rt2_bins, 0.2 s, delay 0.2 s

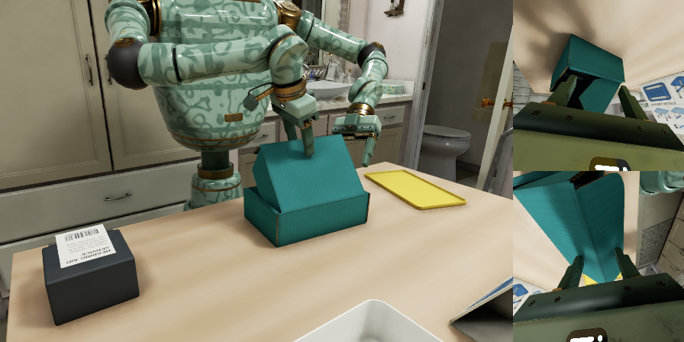R 467 1 181, -13 35 -93, -98 7 17, 58. L 468 154 116, 36 -59 -72, 92 36 17, 77. Base. Camera 1047 -461 372, -81 49 -33, 51 86 0

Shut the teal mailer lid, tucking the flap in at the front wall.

0 128 128 128 128 128 128 122 134 123 123 142 143 100 60 128 128 128
